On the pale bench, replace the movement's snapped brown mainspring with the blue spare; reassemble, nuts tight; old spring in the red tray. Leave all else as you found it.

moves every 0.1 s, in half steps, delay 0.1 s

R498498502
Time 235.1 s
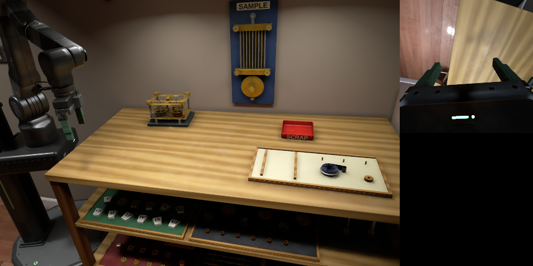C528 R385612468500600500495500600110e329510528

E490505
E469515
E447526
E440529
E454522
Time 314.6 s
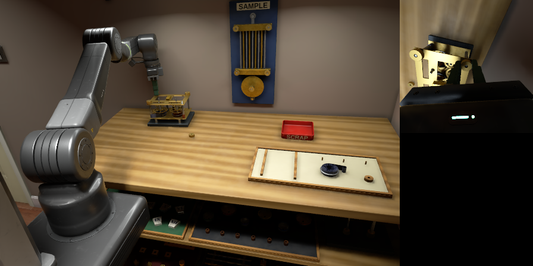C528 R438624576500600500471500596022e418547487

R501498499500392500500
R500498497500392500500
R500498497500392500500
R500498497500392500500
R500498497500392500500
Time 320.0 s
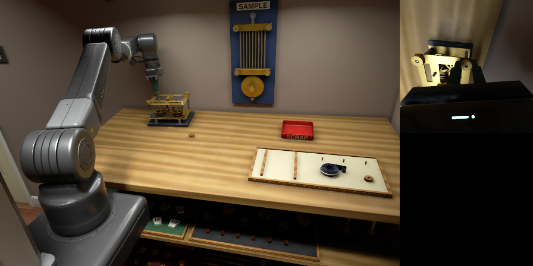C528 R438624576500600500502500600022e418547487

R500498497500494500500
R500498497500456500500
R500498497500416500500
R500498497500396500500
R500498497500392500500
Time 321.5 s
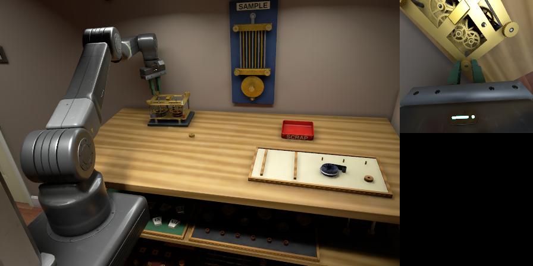C528 R438624576500600500439500420022e418547487

R500498497500392500500
R500498497500392500500
R500498497500392500500
R501498499500400500500
R501498499500436500500
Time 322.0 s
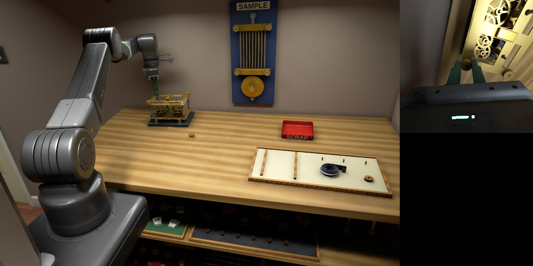C528 R438624576500600500532500405022e418547487

R501498499501476499500
hold
hold
R500498497500500500510
R500498497500500500508
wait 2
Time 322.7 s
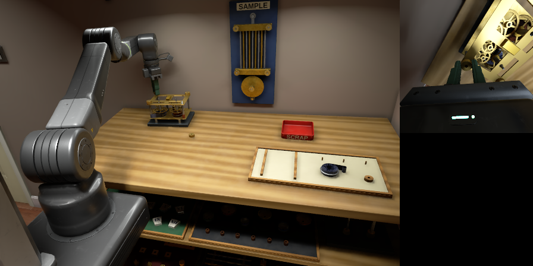C528 R438624576500600500543500410025e418547487

hold
hold
R501498499500508500500
R501498499500544500500
R500498497500584500500
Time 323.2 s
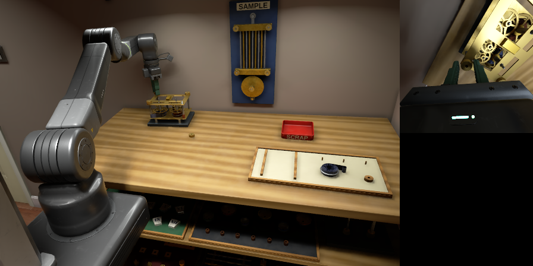C528 R438624576500600500530500405030e418547487

R500498497500604500500
R500498497500608500500
R500498497501608499500
R500498497501608499500
R500498497501608501500
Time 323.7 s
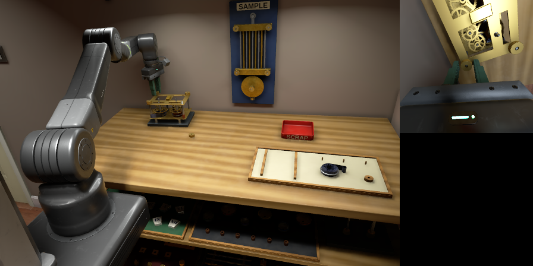C528 R437623576501600500437501422030e417547487

R501500496501608501500
R503498497500608500500
R500498497500608500500
R500498497500606500500
R500498497500606500500
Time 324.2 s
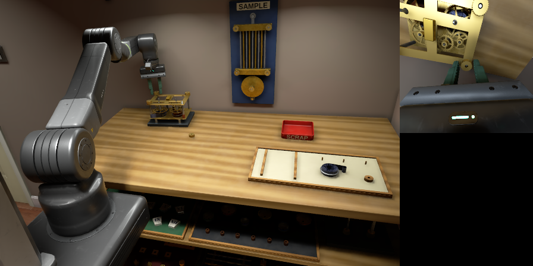C528 R438624576501600500401501511030e417547487

R500498497500608500500
R500498497501608501500
R500498497501608501500
R503498497500608500500
R501498499500608500500
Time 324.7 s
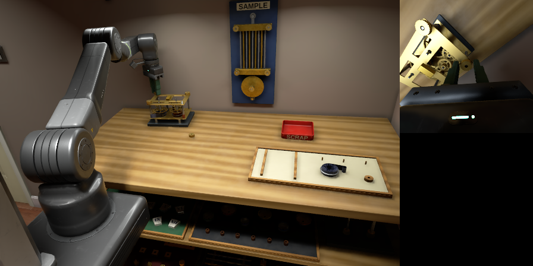C528 R438624576500600500456500590030e418547487

R500498497501600499500
R500498497500564500500
R500498497
hold
hold
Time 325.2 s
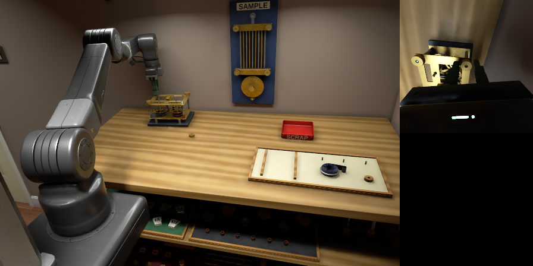C528 R438624576500600499503501600030e418547487

R500496497501500499470
hold
R500498497
hold
hold
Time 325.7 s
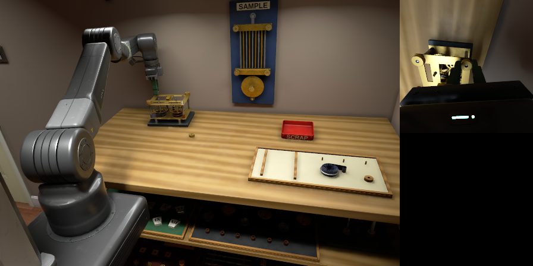C528 R438623576501600500503500600022e417547487

hold
R500500497501492501500
R500500497500456500500
R500500497500416500500
R500498497500396500500
R500498497499392501500
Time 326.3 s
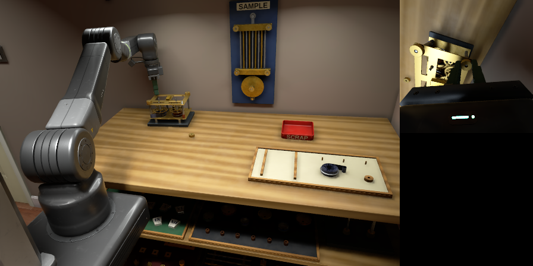C528 R438623576501600500462500592022e417546487

R500498497499392501500
R500498497500392500500
R500498497500392500500
R500498497500392500500
R500496497500392500500
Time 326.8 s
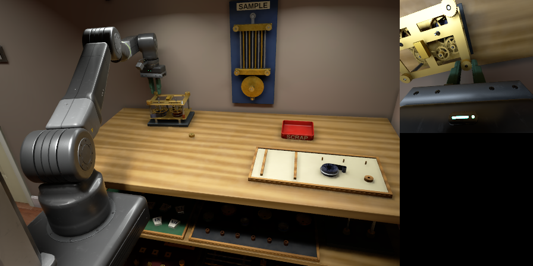C528 R438623576500600500402500518022e418547487

R500496497500392500500
R500496497500392500500
R500496497500392500500
R500496497500392500500
R500496497500392500500
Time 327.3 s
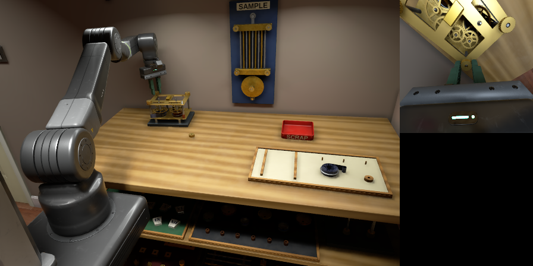C528 R438623576500600500432500427022e418547487

R500496497500392500500
R500496497500392500500
R501496499500392500500
R501498499500400500500
R500498497500438500500
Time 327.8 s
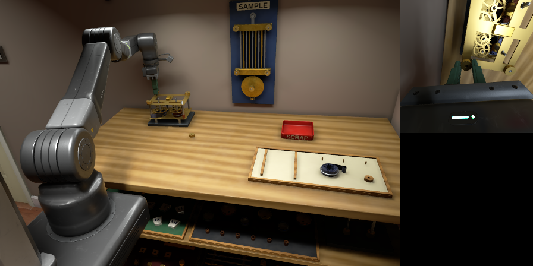C528 R438623576500600500525500403022e418547487

R500498497500478500500
hold
hold
R500488497
R499480496
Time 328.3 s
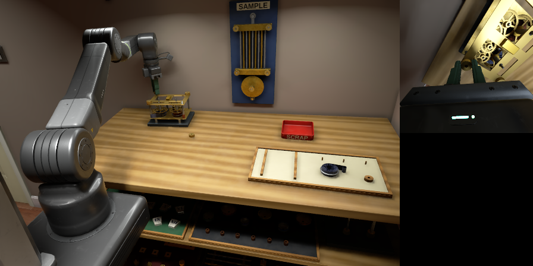C528 R438623576500600500542500409022e417547487

R487470493500506500500
R473470490500516500500
R453478484500546500500
R439490478500576500500
R438504477500592500500
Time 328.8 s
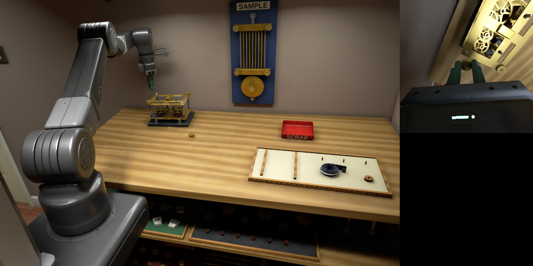C528 R430617574500600500519500402022e413539483

R444512480500598500500
R449520483500602500500
R452528486500602500500
R458536486501602501500
R462540487501602501500
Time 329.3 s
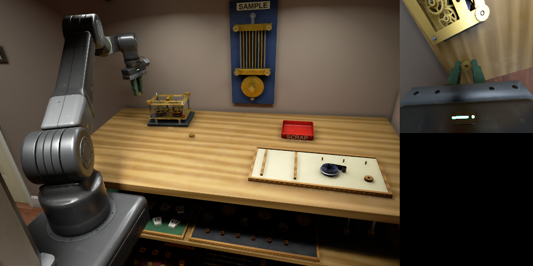C528 R415623570500600500433500425022e405536481

R469544486500602500500
R472552489500600500500
R477564491500592500500
R484572493500578500500
R492572494501548501500
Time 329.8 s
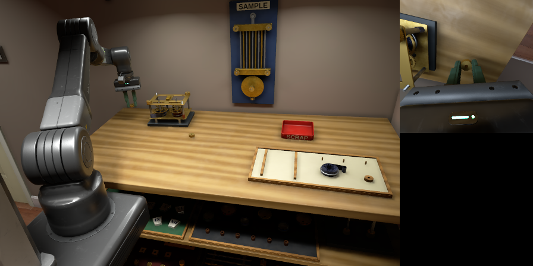C528 R408638567500600500400500505022e401541484

R496562496501518501500
R500544497500504500500
R500526497
R500514497
R501506499
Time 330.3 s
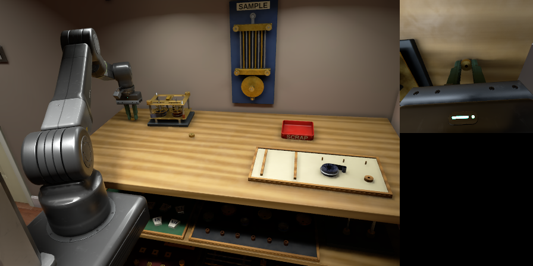C528 R407651567500600500402500520022e400547486

R501504499
hold
hold
R501498499
hold
hold
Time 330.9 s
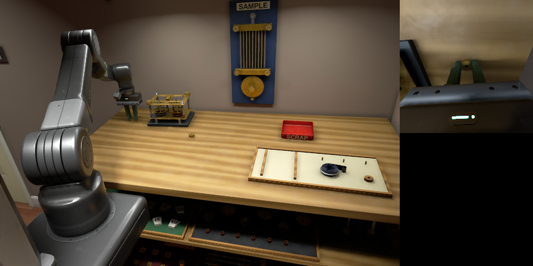C528 R407651567500600500402500520022e401547486

hold
R500498497500500500512
hold
hold
hold
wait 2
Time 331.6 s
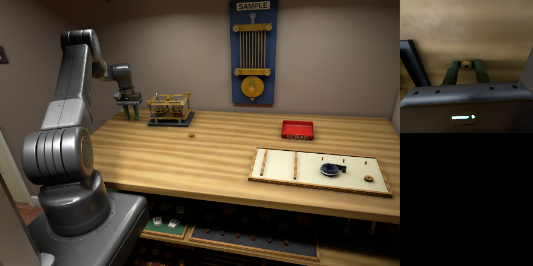C528 R406651567500600499402500520034e400547486

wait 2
R503490497
R503478497503502500500
R503456497503514500500
R504438496500532500500
R509432494500562500500
R511438492500588500500
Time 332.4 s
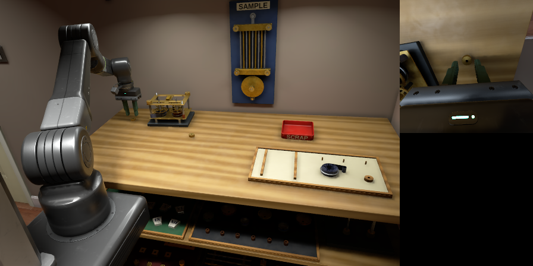C528 R407641567500600500407500537034e401539483

R513446490500602500500
R516452487500604500500
R520456486500604500500
R524456485501606501500
R527460482501606501500
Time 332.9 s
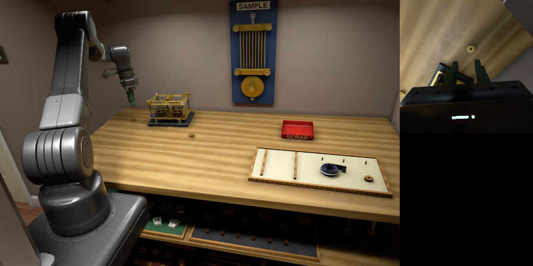C528 R411628564501600500475500597034e404531479

R528464480500604500500
R531468480500604500500
R535470479500606500500
R538474476500606500500
R543480472500602500500
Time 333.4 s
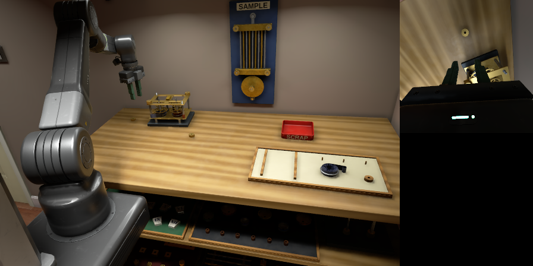C528 R419619559500600500566500575034e409523474

R550486468500588500500
R555492465500570500500
R545502472500540500500
R531510480500516500500
R514510489
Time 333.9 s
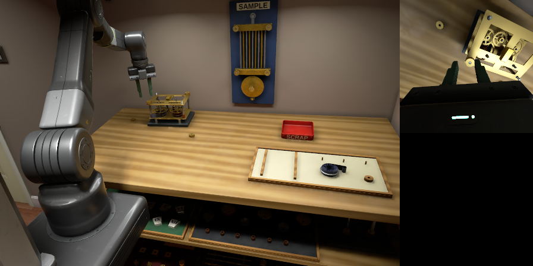C528 R432618552500600500597500522034e415518470

R506506494
hold
R500500497
hold
hold
R501508499
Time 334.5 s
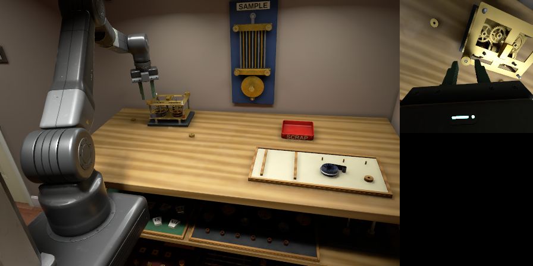C528 R433619551500600500598500522034e415518470

R500516500
R499522499
R500522497
R500516497
R501508499
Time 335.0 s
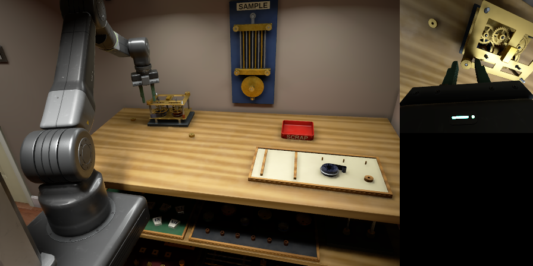C528 R433624551500600500598500522034e415521472

hold
hold
hold
R500498497500500500466
hold
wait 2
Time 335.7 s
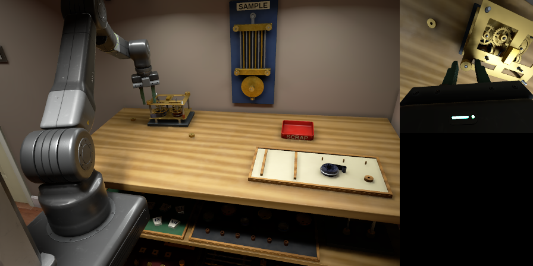C528 R433625551500600500598500522023e415521472

hold
hold
R501498499501472499500
R501498499500426500500
R501498499500392500500
R501498499500382500500
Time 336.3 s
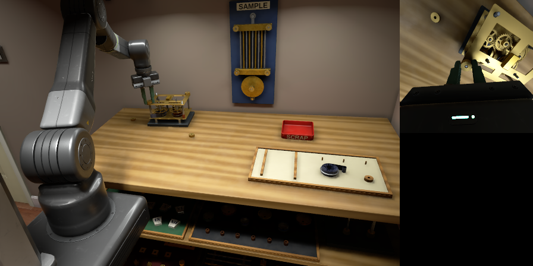C528 R433625551500600500584500554022e415521472

R500498497500380500500
R500498497500380500500
R500498497500380500500
R501498496500380500500
R501498496500378500500
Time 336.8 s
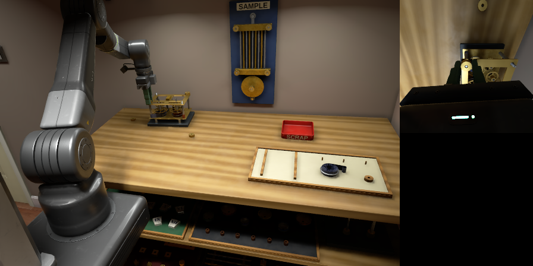C528 R433625551500600500489500599022e415520472

R501498496500378500500
R501498496500380500500
R501498496500380500500
R501498496499380499500
R501498496499380499500
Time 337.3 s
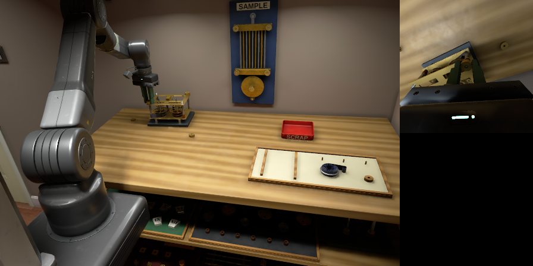C528 R433625551500600501406500533022e415520472

R501498496499380499500
R501498496499380499500
R501498496499380499500
R501498496500380500500
R501498496500380500500
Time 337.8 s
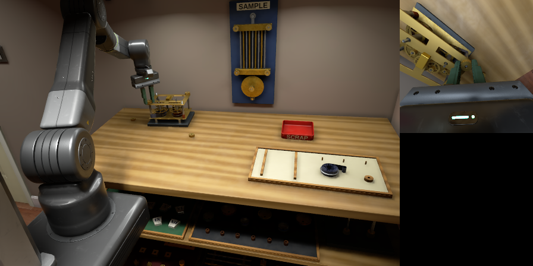C528 R432625551500600500429500430022e415520472

R503498497499380499500
R503498497499380499500
R503498497500380500500
R503498497500380500500
R503498497500378500500
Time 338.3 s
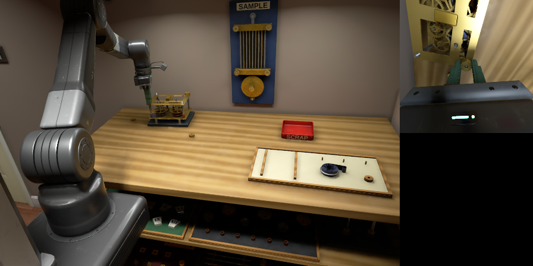C528 R432625551500600500532500405022e415520472

R503498497500378500500
R503498497500380500500
R503498497500408500500
R503498497500454500500
hold
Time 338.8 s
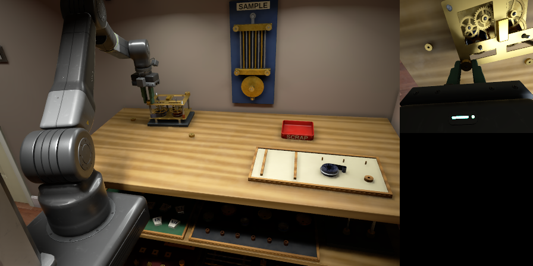C528 R433625551500600500596500472022e415520472

hold
R503498497500500500510
R503498497500500500508
hold
hold
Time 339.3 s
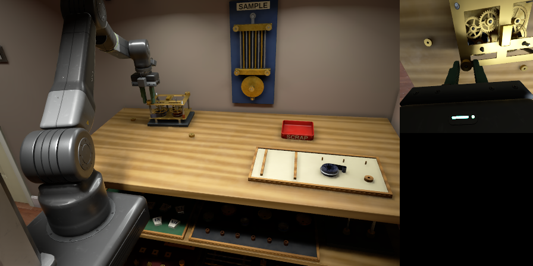C528 R433625551500600500597500475030e415520472

R499498499500510500500
R499498499500550500500
R500498497500594500500
R500498497500616500500
R500498497501622499500
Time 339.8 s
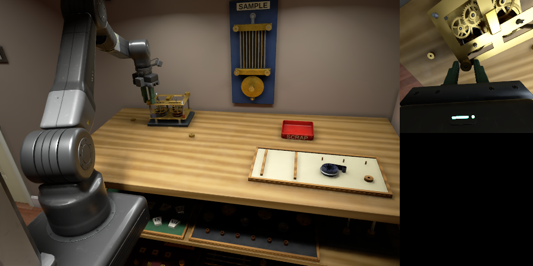C528 R433625551500600500567500426030e415521472

R500498497501622499500
R500498497500620500500
R501498499500620500500
R501500499500622500500
R500498497501622501500
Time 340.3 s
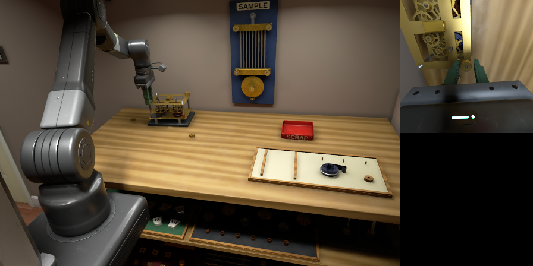C528 R433625551501600500462500408030e415521472

R500498497501620501500
R500498497500620500500
R500500500500620500500
R500498500500620500500
R500498497500620500500
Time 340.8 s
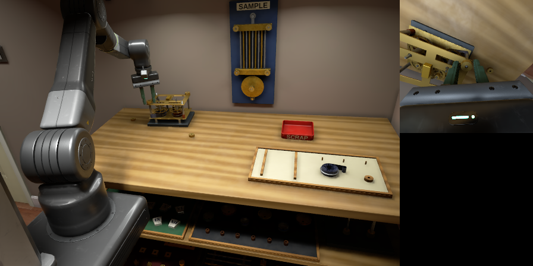C528 R433625551500600500400500494030e415521472

R500498497500622500500
R500498497500622500500
R500498497501620501500
R501498499503620500500
R501498499500620500500
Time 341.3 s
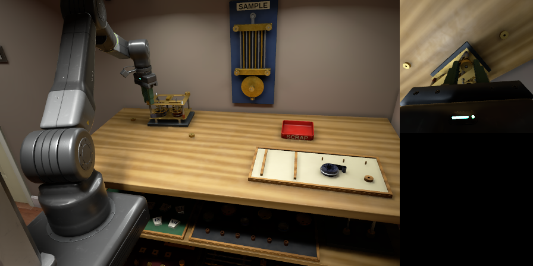C528 R433625551500600500451500587030e415520472

R500498497500620500500
R500498497500622500500
R500498497500614500500
R501498499500572500500
hold
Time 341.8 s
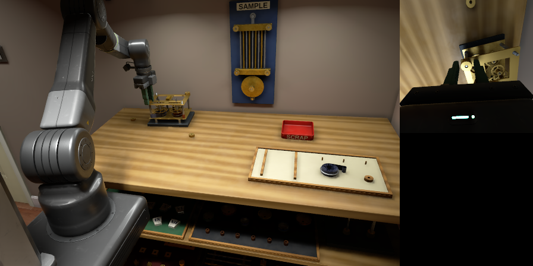C528 R433625551500600499545500589030e415521472

R500498497
hold
R500498497503500500470
hold
R501498499500500500500
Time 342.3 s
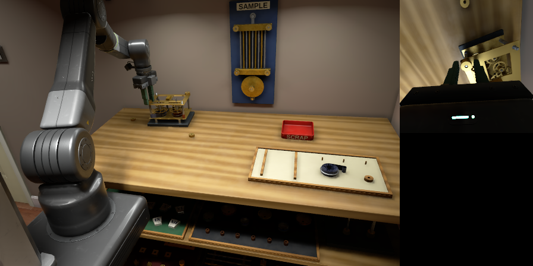C528 R433625551500600501546499589029e415520472

hold
hold
hold
R500500497500492500500
R500500497500450500500
R500498497500404500500
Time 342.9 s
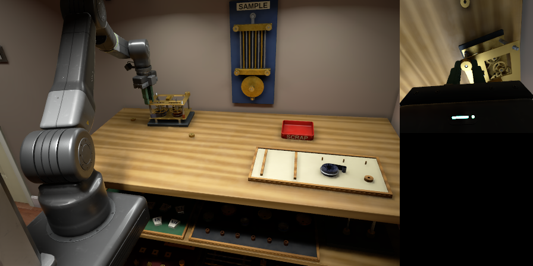C528 R433624551500600500540500592022e415520472

R500500497500384500500
R500500497500380500500
R500500497500380500500
R500500497500380500500
R500498497499380499500
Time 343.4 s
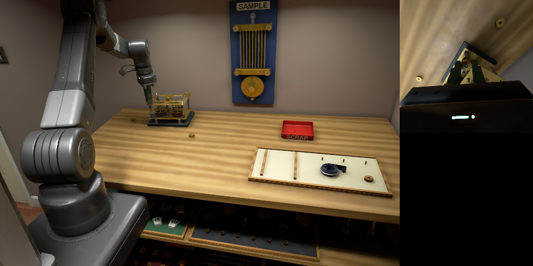C528 R433624551500600500439500579022e415520472

R500498497499378499500
R500498497500378500500
R500498497500380500500
R500498497500380500500
R501498496500378500500
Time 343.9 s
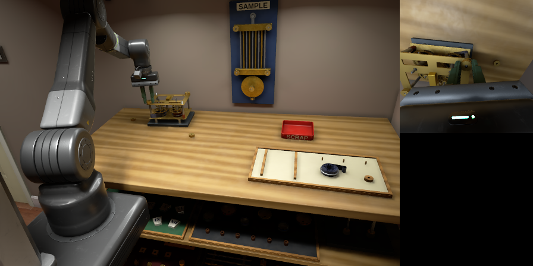C528 R432624551500600500402500480022e415520472

R501498496500378500500
R501498496499380499500
R503498497499380499500
R503498497500378500500
R501498499500378500500
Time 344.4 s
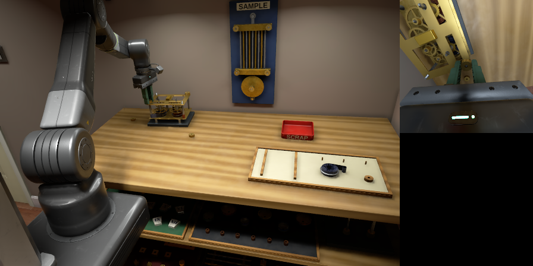C528 R432624551500600500476500403022e415520472

R501498499500380500500
R501498499500380500500
R501498499500380500500
R501498499500380500500
R501498499500386500500
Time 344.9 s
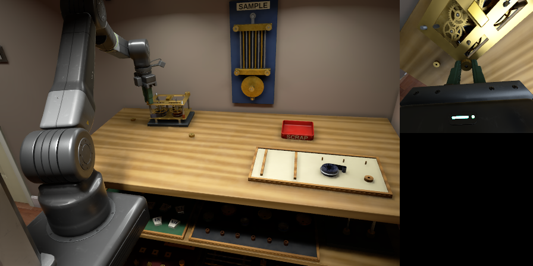C528 R432624551500600500577500436022e415520472

R501498499500428500500
R501500499500474500500
hold
hold
R501500499501500499510
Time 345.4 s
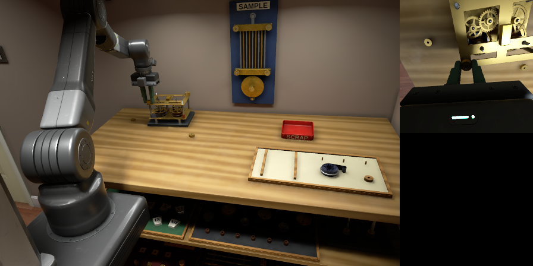C528 R432624551500600500597500475022e415521472

R501500499501500499508
hold
hold
R500498497500510500500
R500496497500550500500
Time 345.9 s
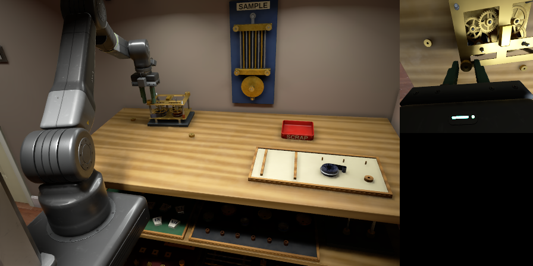C528 R433625551500600500596500472030e415520472

R500496497500594500500
R500498497500616500500
R500498497501620501500
R501498499501620501500
R501498499500622500500
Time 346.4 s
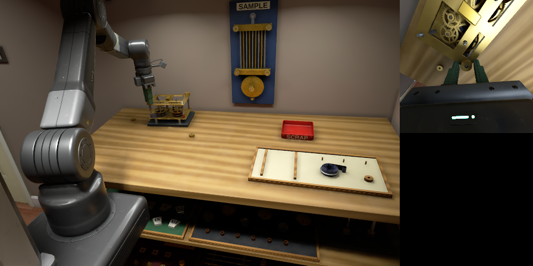C528 R433624551500600500528500404030e415520472

R500500497500622500500
R500500497500620500500
R500498497500620500500
R500498497500620500500
R500498497500620500500
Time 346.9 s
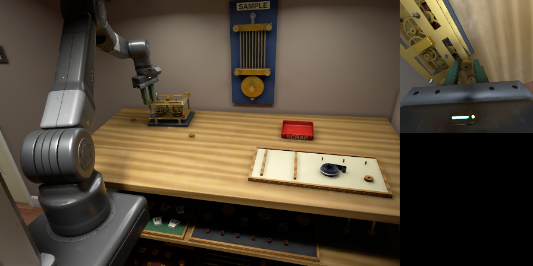C528 R433624551500600500426500433030e415520472

R501498499500622500500
R501498499500622500500
R500498497500620500500
R500498497500620500500
R500498497500620500500
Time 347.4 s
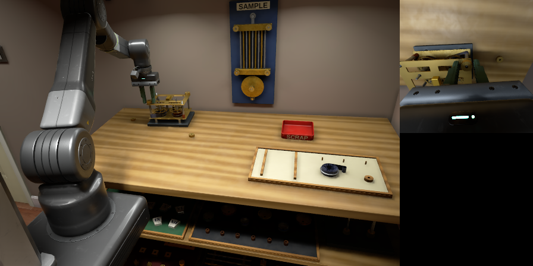C528 R433624551500600500407500538030e415521472

R501498499503622500500
R501498499503622500500
R500498497500620500500
R500498497500620500500
R500500497500620500500
